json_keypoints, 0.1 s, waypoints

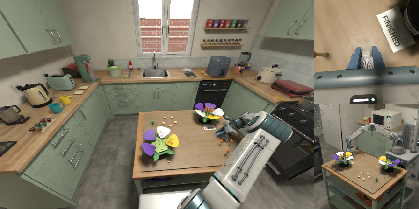R 517 -372 32, 16 50 -85, 95 -31 0, 24. Base. Camera 11 144 708, 81 -5 -59, -6 -100 0
{"arm": {"points": [497.9, -432.4, 133.7, 496.7, -365.1, 32.1, 538.3, -378.7, 31.9]}, "base": [0.0, 0.0, 0.000]}

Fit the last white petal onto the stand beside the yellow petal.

{"arm": {"points": [497.1, -431.4, 133.8, 498.0, -365.6, 31.4, 536.7, -378.4, 31.6]}}
